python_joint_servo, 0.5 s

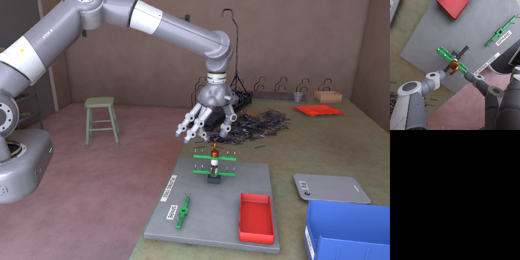R joints -46 49 -53 83 17 81 128, 668 149 201, 0 0 -100, -96 -28 0, 44, tips 0 -35 176, 30 124 157, 0 32 178, -30 124 157. Torso joints 673. Base. Camera 384 -762 574, 22 91 -36, 97 -23 1
arm.servo_j([-0.810, 0.856, -0.923, 1.442, 0.298, 1.419, 2.242])
arm.gripper.move(0.044)
arm.move_thumb(0.000, -0.035, 0.176)
arm.move_index(0.030, 0.124, 0.157)
arm.move_middle(0.000, 0.032, 0.178)
arm.move_ring(-0.030, 0.124, 0.157)
torso.move(0.673)
base.move(0.000, 0.000, 0.000)

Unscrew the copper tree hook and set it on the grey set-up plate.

arm.servo_j([-0.798, 0.921, -0.886, 1.478, 0.394, 1.308, 2.248])
arm.gripper.move(0.034)
arm.move_thumb(0.000, -0.031, 0.176)
arm.move_middle(0.000, 0.027, 0.178)
